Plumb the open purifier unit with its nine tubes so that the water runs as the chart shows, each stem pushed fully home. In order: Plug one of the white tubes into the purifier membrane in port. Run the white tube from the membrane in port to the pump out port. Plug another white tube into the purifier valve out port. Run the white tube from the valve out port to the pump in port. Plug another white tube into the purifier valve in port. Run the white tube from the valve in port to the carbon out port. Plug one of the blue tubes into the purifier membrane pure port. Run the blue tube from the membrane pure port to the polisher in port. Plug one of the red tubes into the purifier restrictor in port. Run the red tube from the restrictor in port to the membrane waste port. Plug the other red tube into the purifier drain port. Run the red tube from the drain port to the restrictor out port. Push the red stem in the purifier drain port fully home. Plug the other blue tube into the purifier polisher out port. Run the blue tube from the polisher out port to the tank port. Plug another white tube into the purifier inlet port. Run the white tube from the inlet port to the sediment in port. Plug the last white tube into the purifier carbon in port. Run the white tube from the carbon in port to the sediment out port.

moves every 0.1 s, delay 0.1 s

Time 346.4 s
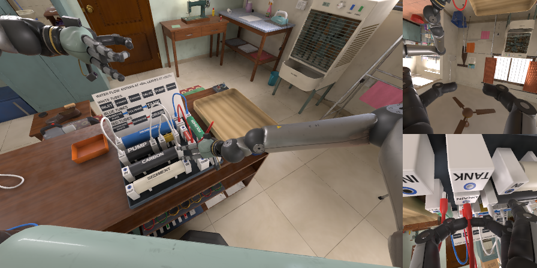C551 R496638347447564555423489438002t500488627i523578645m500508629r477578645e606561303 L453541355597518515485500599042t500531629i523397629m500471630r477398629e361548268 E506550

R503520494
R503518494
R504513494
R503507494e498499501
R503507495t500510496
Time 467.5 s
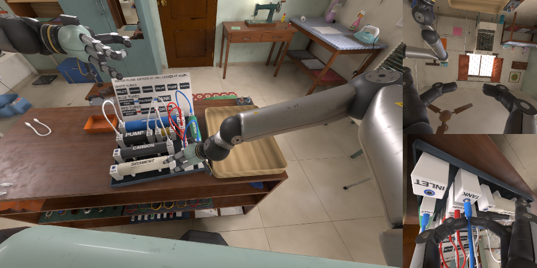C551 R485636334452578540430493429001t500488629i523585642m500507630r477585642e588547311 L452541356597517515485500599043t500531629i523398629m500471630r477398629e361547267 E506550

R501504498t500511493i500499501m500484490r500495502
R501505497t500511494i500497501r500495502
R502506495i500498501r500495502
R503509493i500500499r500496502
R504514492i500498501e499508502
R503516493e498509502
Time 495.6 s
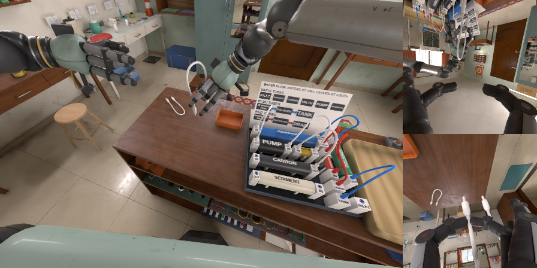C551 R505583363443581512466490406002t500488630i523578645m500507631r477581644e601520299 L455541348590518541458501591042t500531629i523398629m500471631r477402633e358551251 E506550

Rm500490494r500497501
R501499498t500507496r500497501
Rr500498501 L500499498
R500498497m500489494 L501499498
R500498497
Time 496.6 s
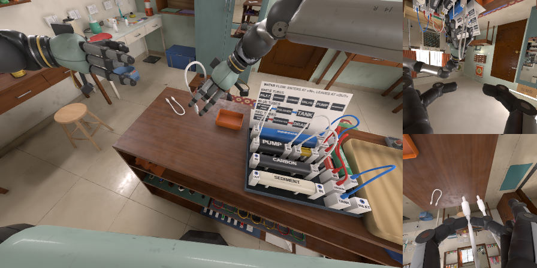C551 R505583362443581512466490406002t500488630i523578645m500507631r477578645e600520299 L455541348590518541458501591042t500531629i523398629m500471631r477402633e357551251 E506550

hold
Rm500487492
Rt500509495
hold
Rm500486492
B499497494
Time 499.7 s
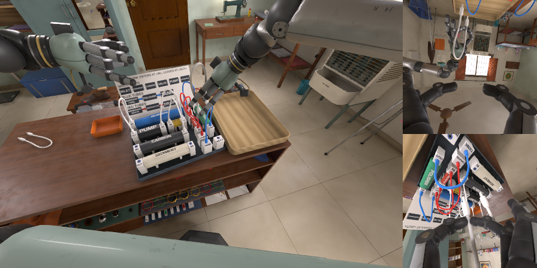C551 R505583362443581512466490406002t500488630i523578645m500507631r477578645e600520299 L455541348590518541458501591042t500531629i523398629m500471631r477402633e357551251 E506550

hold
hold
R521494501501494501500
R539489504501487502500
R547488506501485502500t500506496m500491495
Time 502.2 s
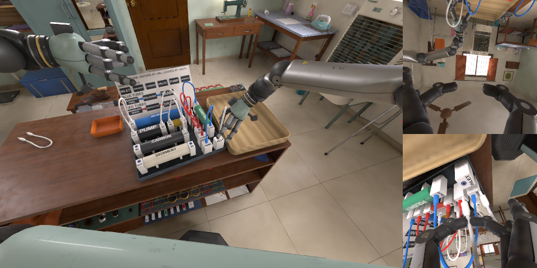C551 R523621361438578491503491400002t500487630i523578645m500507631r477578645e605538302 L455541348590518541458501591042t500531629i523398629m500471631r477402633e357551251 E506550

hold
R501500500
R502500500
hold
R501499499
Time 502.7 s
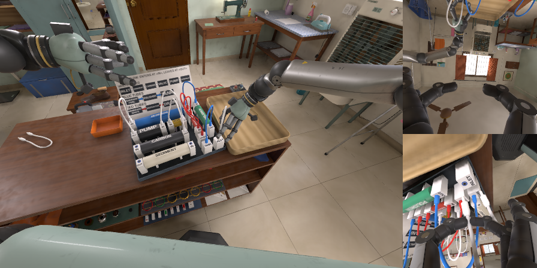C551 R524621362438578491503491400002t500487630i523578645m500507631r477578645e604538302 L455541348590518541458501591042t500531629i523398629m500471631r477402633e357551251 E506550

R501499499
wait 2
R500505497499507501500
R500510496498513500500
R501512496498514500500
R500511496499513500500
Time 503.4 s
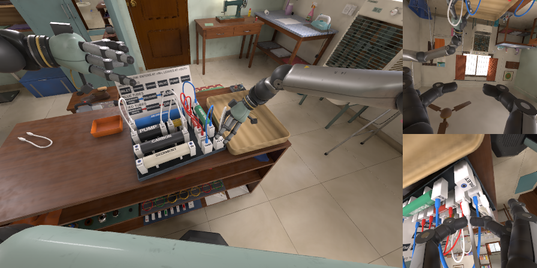C551 R523624361437578497491489401002t500487630i523578645m500507631r477578645e609542300 L455541348590518541458501591042t500531629i523398629m500471631r477402633e357551251 E506550

R498512497499510500500
R498510497499506500500
R498505498
R500501499
hold
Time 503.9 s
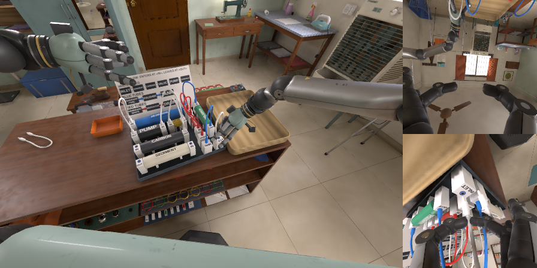C551 R522629361438578504479487403002t500487630i523578645m500507631r477578645e611546299 L455541348590518541458501591042t500531629i523398629m500471631r477402633e357551251 E506550

hold
Rt500507496
hold
Rm500490494
hold
hold
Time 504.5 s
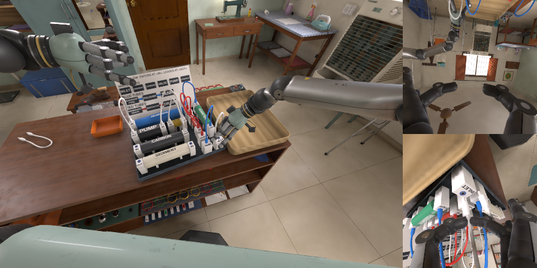C551 R522629361438578504479487403002t500488630i523578645m500507631r477578645e611546299 L455541348590518541458501591042t500531629i523398629m500471631r477402633e357551251 E506550

R501502498501500501500
R501505498
R500506498
R499504499
R498504499
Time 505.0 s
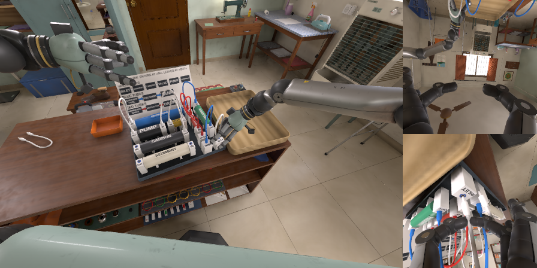C551 R522632360437578504479488403002t500488630i523578645m500507631r477578645e611548299 L455541348590518541458501591042t500531629i523398629m500471631r477402633e357551251 E506550

R498503499
R499503500499499501500
R500503500497500501500
R501503501495500501500t500506497m500492496
R502504502494500501500
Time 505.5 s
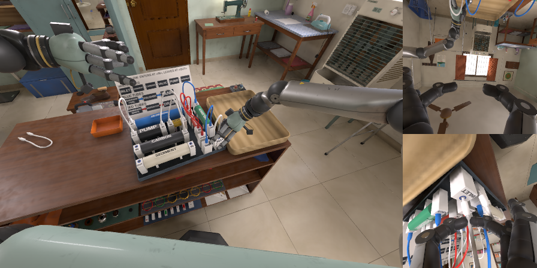C551 R521634362436577500479483404002t500488629i523578645m500507631r477578645e608549301 L455541348590518541458501591042t500531629i523398629m500471631r477402633e357551251 E506550

R503507500496500501500t500507496m500490494
R503509497498500500500t500508495m500488493
R503508496t500509495m500487492
Rm500486492
Rt500510495m500484491
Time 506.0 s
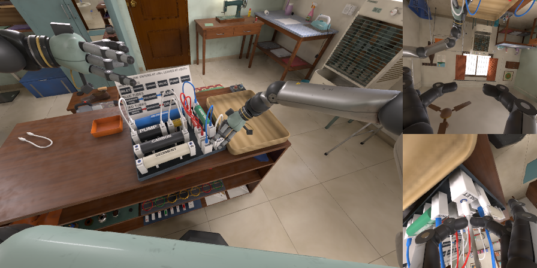C551 R522635362435576498480480404001t500488629i523578645m500507630r477578645e607550302 L455541348590518541458501591042t500531629i523398629m500471631r477402633e357551251 E506550

Rt500510494
hold
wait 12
R502505498
R503507498
R504512496
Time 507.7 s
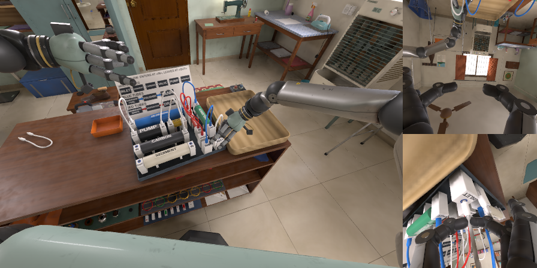C551 R522635362435576498480480404001t500488628i523578645m500507630r477578645e607550302 L455541348590518541458501591042t500531629i523398629m500471631r477402633e357551251 E506550

R505517495
R504518495
R504518495
R502517495
R501516495t500509497 L502499500
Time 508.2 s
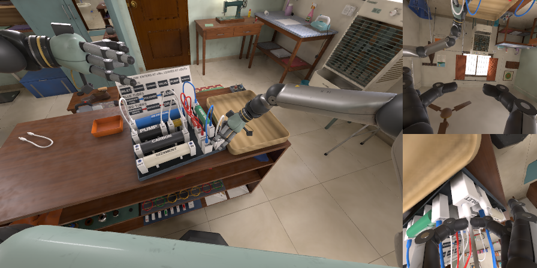C551 R522638363435576499480481404001t500489626i523578645m500508628r477578645e607552303 L455541348590518541458501591042t500531629i523398629m500471631r477402633e357551252 E506550

R501517494
R500517494m500484494
hold
hold
R501511495
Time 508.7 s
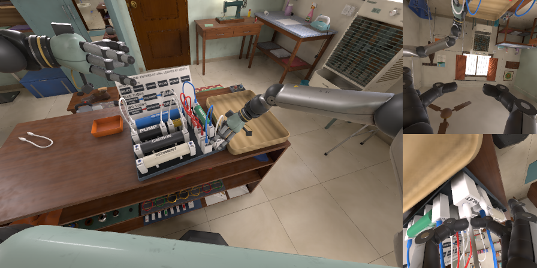C551 R522638363435576499480482404001t500489625i523578645m500508627r477578645e607552303 L455541349590518541458501591042t500531629i523398629m500471631r477402633e357551252 E506550

R502506496
R501505497e498501502
Re497501501
R501506497
hold
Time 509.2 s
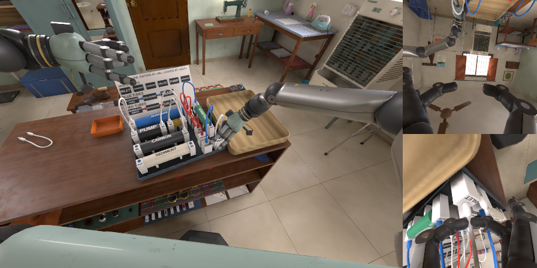C551 R522637362436577498479481404001t500489627i523578645m500508629r477578645e606550303 L455540348590518541458501591042t500531629i523398629m500471631r477402633e357551251 E506550

R501505497
R501501497
R501496497m500484492
Rt500510495m500484491
R501497498t500509495m500486492
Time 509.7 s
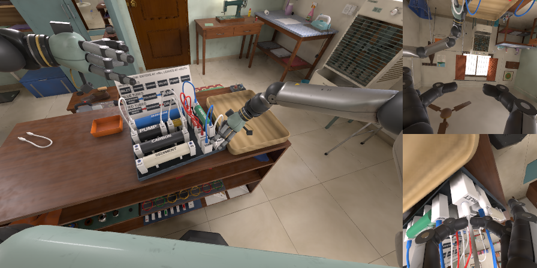C551 R522636361436577498479480404001t500488629i523578645m500507630r477578645e607550302 L455541348590518541458501591042t500531629i523398629m500471631r477402633e357551251 E506550

Rt500506497i500499500m500490495r500499500
Rm500491496
Rt500507496m500490494
Rt500508495i500501500m500488493r500501500
Rt500509495m500487492
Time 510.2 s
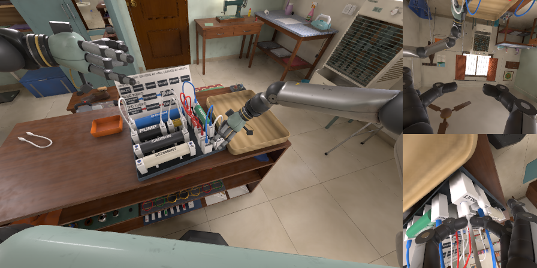C551 R522636361436577498479480404002t500488630i523576646m500507631r477577645e607550302 L455540348590518541458501591042t500531629i523398629m500471631r477402633e357551251 E506550

Ri500502499m500488492r500502499
Rt500503496i500509495m500495495r500509496
Rt500495499i500519489m500506499r500519489
Rt500491500i500518489m500513500r500518488
Rt500491500i500513491m500513500r500513491
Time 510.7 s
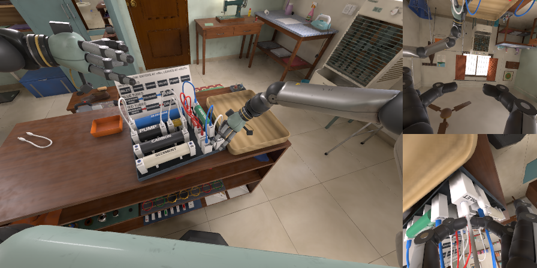C551 R522636361436576498480480404009t500484629i523594637m500511630r477594637e607550302 L455541348590518541458501591042t500531629i523398629m500471631r477402633e357551251 E506550

Ri500506495m500510500
Rt500497500m500504500r500505496
Rm500501500
Rr500504496
Ri500504497r500504497
R504499499
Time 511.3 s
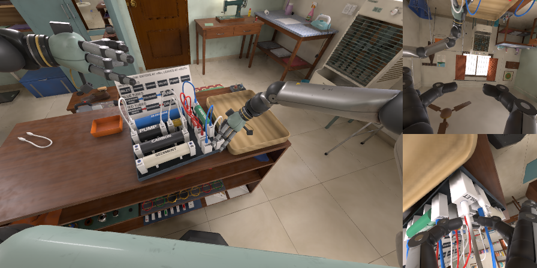C551 R522636361436577498479480404024t500478629i523597634m500520631r477600632e607550302 L455541348590518541458501591042t500531629i523398629m500471631r477402633e357551251 E506550

R512496498500501500500i500504496
R520492496500503500500i500503497
R523488493500505500500
R522487490501507500500
R515489485501510499500i500501499
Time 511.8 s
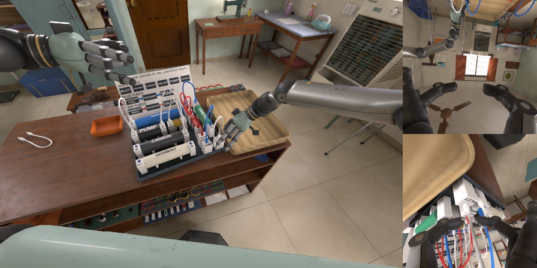C551 R530632360436577502474480406024t500478629i523602630m500520631r477603629e616548295 L455541348590518541458501591042t500531629i523398629m500471631r477402633e357551251 E506550

R506491482502513499500
R497494481503516498500
R492497479504517497500e513500486
R489497479504517497500e508500491
R488498479504518497500e505500495
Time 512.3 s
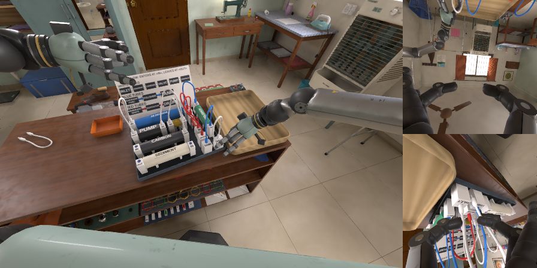C551 R530629351442578523448486416024t500478629i523602629m500520631r477603629e626548286 L455541348590518541459501591042t500531629i523398629m500471631r477402633e357551251 E506550

R488499479504518497500
R490499481504515498500
R495499489503508499500
R499499496
hold
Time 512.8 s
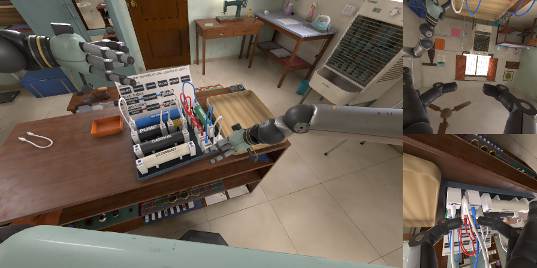C551 R526629343453578541428493430024t500478629i523603629m500520631r477603629e626549287 L455541348590518541458501591042t500531629i523398629m500471631r477402633e357551251 E506550

R501500499500500500500
hold
hold
hold
R498504499502507501500
R497508498505514501500
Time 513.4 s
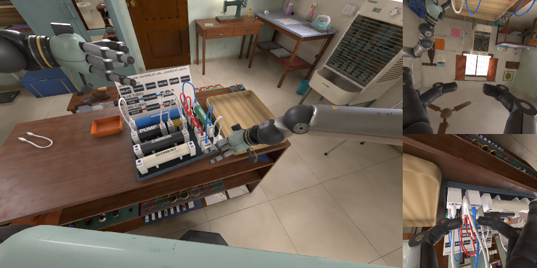C551 R525630343455578543426494434024t500478629i523603629m500520631r477603629e625550287 L455541348590518541458501591042t500531629i523398629m500471631r477402633e357551251 E506550

R496509497506516502500
R496509498506516502500e489512510
R496509500506516502500e485511513
R495508501506514502500
R495506505504511501500
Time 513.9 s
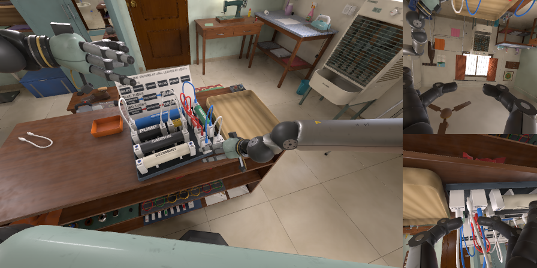C551 R523635344468571563410497457024t500478629i523603629m500520631r477603629e619556293 L455541348590518541458501591042t500531629i523398629m500471631r477402633e357551251 E506550

R495505508503508501500
R495503512
R495501513501501500500
R497499508
hold
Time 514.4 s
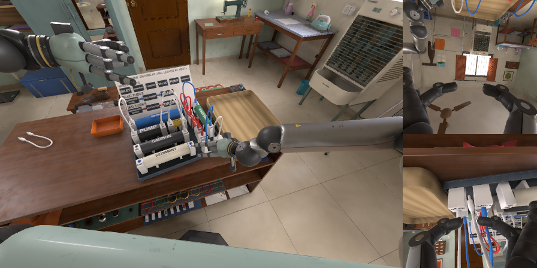C551 R520637349472569567407497464024t500478629i523603629m500520631r477603629e614559297 L455541348590518541458501591042t500531629i523398629m500471631r477402633e357551251 E506550

R501499499500500500500
hold
R500499500
R497502503499500498500
R494504506498501495500
R492505508497501494500
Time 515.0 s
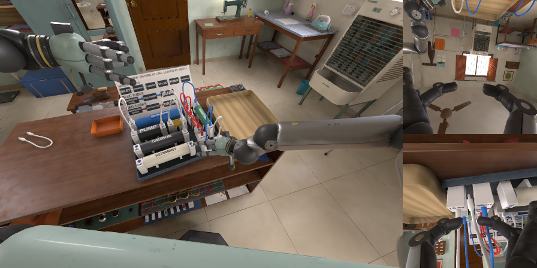C551 R519638351475571566406500465024t500478629i523603629m500520631r477603629e609558300 L455541348590518541458501591042t500531629i523398629m500471631r477402633e357551251 E506550

R492504508497500495500
R495502504
R499500500
hold
hold
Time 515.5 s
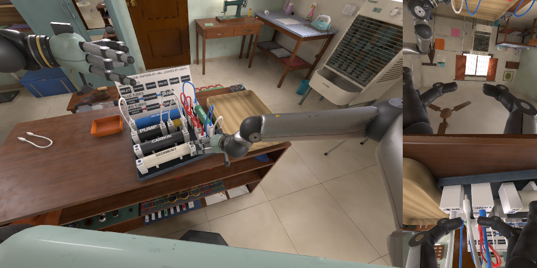C551 R516639353478574564407503465024t500478629i523603629m500520631r477603629e604558304 L455541348590518541458501591042t500531629i523398629m500471631r477402633e357551251 E506550

Rt500502500m500498500
Rt500505500m500495500
hold
R501499498t500504500m500495500
Rt500503500m500495500
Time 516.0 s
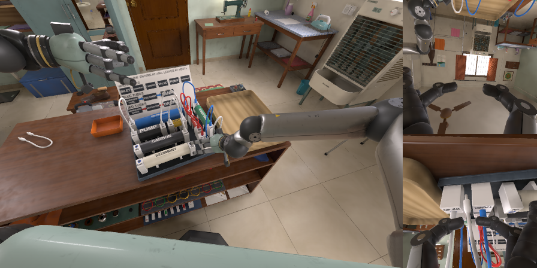C551 R516639353478574564407503465017t500482629i523603629m500516631r477603629e604558304 L455541348590518541458501591042t500531629i523398629m500471631r477402633e357551251 E506550

Rt500503500m500495500
Rt500503500m500495500
Rt500504500m500495500
Rt500504499m500495500
Rt500505499m500495500
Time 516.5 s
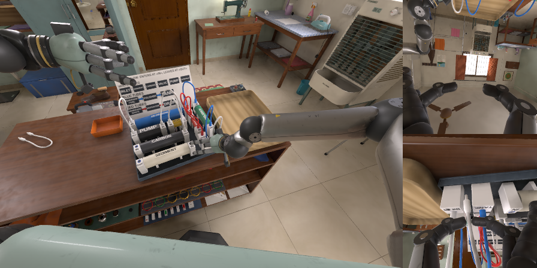C551 R516639353478574564407503465006t500486630i523603629m500509631r477603629e604558304 L455541348590518541458501591042t500531629i523398629m500471631r477402633e357551251 E506550

Rt500505499m500495500
Rt500505499m500494499
Rt500502498m500496498
Rt500507495i500496503m500490493r500496504
Rt500510493i500494505m500484490r500494505
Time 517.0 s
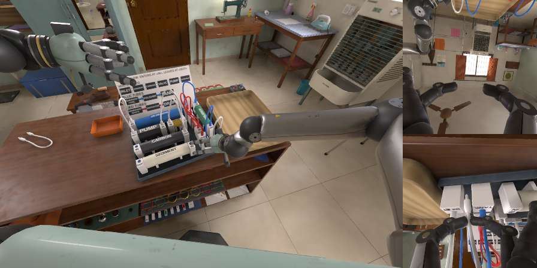C551 R516639353478574564407503465003t500487630i523602629m500507631r477602629e604558304 L455541348590518541458501591042t500531629i523398629m500471631r477402633e357551251 E506550

Rt500512493i500494505m500483489r500494505
Rt500511493i500494505r500494505
Ri500494505r500494505
Ri500493505r500494505
Ri500493504r500494504
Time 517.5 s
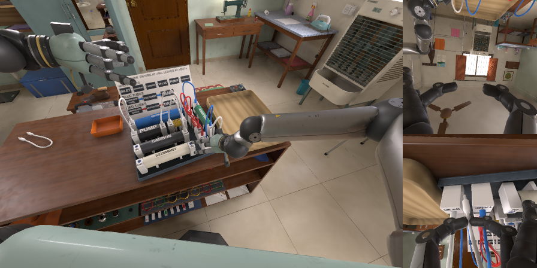C551 R516639353478574564407503465001t500488629i523593637m500507631r477593637e604558304 L455541348590518541458501591042t500531629i523398629m500471631r477402633e357551251 E506550

Ri500493504r500496503
Ri500493504r500497502
Ri500493504r500497502
Ri500493504r500499501
Ri500493503r500499500
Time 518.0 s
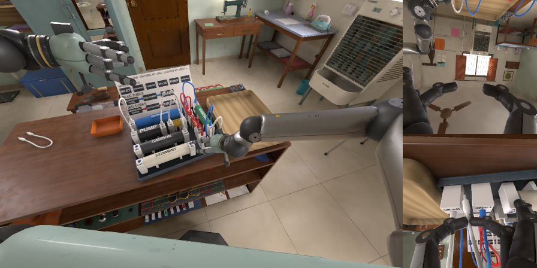C551 R516639353478574564407503465001t500488629i523582643m500507631r477588641e604558304 L455541348590518541458501591042t500531629i523398629m500471631r477402633e357551251 E506550

hold
hold
R502491496499503501500r500503498e497494502
R502484493498505503500e498488503
R500480492496508505500e495489503
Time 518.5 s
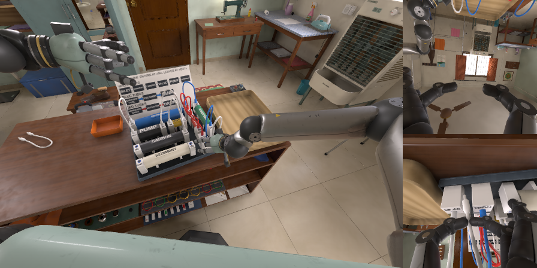C551 R517636352479574563405500468001t500488630i523577645m500507631r477584643e604555304 L455541348590518541458501591042t500531629i523398629m500471631r477402633e357551251 E506550

R499480493494510506500e493489505
R495481492494511506500
R489481491495512506500
R482482489497511504500e466482515
R477484489499509501500e454471516
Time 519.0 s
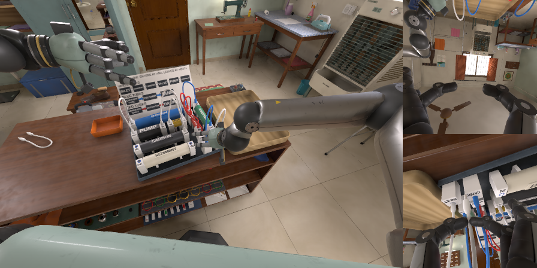C551 R513627348482578560402488487001t500488630i523577645m500507631r477585642e594548309 L455541348590518541458501591042t500531629i523398629m500471631r477402633e357551251 E506550

R474486491500507500500e448463513
R473489495500507500500e447463508
R474492501500506500500e450468503
R474495507500505500500e453473499
R473497511500504500500e460486499
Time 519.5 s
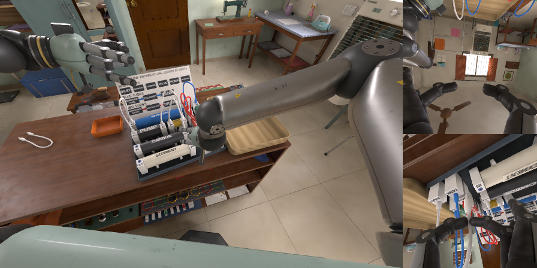C551 R497621347490578562401487500001t500488630i523577645m500507631r477586642e567530312 L455541348590518541458501591042t500531629i523398629m500471631r477402633e358551251 E506550

R474497511500504500500e467497500
R484498506e482503501
Re495503501
hold
hold
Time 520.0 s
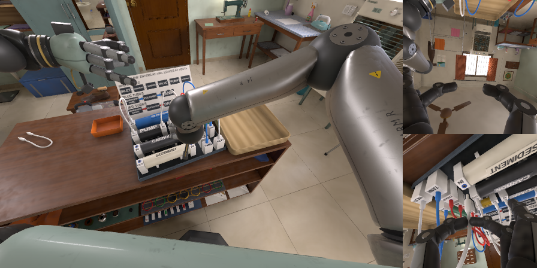C551 R490621350492578562401487504001t500488630i523577645m500507631r477586642e559530312 L455541348590518541458501591042t500531629i523398629m500471631r477402633e358551251 E506550

hold
hold
hold
R500499499
hold
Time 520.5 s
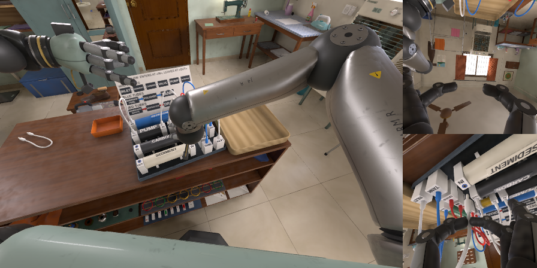C551 R489621351492578562401487504001t500488630i523577645m500507631r477586642e559530312 L455541348590518541458501591042t500531629i523398629m500471631r477402633e358551251 E506550

hold
R500507502501496496500
R500516506501492493500
R500518507501492494500
R501515505501495496500
R501508502501497498500
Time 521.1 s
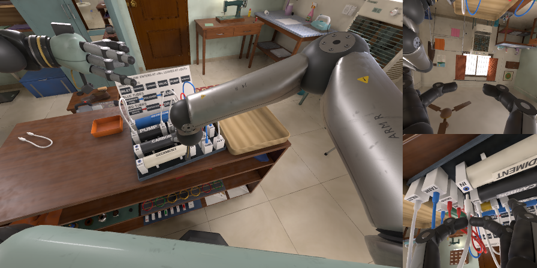C551 R489628353493578562400495494001t500488630i523577645m500507631r477586642e557534313 L455541348590518541458501591042t500531629i523398629m500471631r477402633e358551251 E506550

hold
R501499498
hold
hold
hold
R500502499499500500500
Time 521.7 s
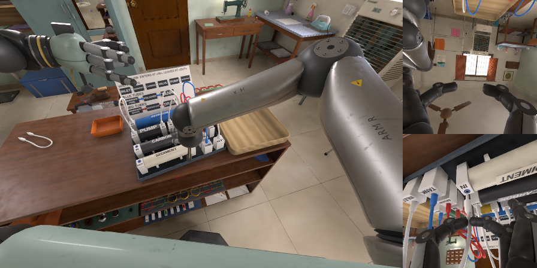C551 R489629354492578562400496492001t500488630i523577645m500507631r477586642e557534313 L455541348590518541458501591042t500531629i523398629m500471631r477402633e358551251 E506550

R500504500498499499500
R501505501
R501504501
R500503501
R500503501
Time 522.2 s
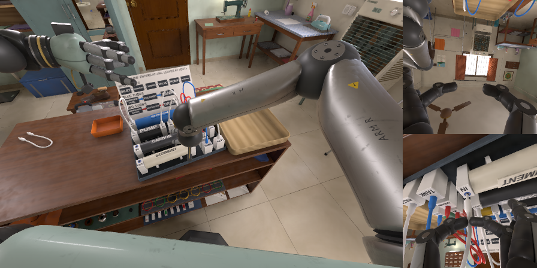C551 R489632355492579561400497491001t500488630i523577645m500507631r477586642e557536314 L455541348590518541458501591042t500531629i523398629m500471631r477402633e357551251 E506550

R500503501
R500503500
R501503499
R501505497e498502500
R502507497m500484490e497502500
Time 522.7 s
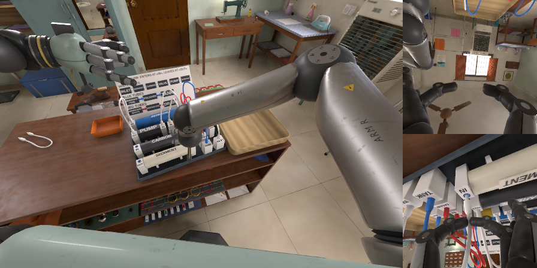C551 R488634355492579561400497491001t500488629i523577645m500507630r477586642e556537314 L455541348590518541458501591042t500531629i523398629m500471631r477402633e357551251 E506550

R502508497
R501507497
R501504498
hold
hold
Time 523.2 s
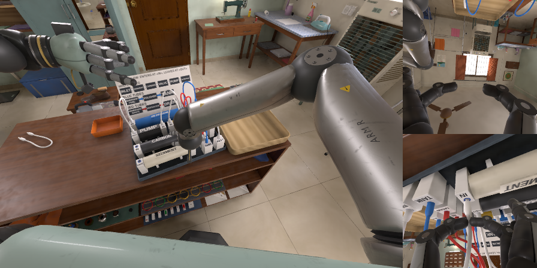C551 R489635355492579561400497491001t500488629i523577645m500507630r477586642e556537314 L455541348590518541458501591042t500531629i523398629m500471631r477402633e358551251 E506550

R502504498
R502506498
R502509497
R503512496
R503514496t500510495
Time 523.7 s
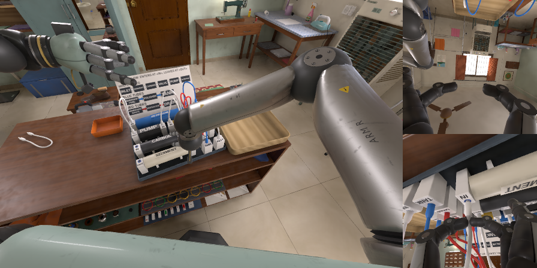C551 R489636354492579561400497491000t500489628i523577645m500507629r477586642e556539315 L455541348590518541458501591042t500531629i523398629m500471631r477402633e357551252 E506550

R502516496
R502517496m500484493
R502517497
R502518498
R502519498t500509498
